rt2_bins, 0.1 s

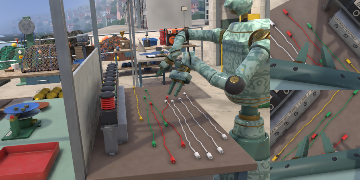R 533 -267 218, 53 -35 -77, -59 -81 -4, 34. L 534 235 219, 52 35 -78, 59 -80 4, 34. Base. Camera 783 1537 593, -4 -97 -25, -100 6 -7

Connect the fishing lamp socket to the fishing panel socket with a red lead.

0 126 130 120 128 130 114 176 127 141 120 127 130 141 176 128 128 128
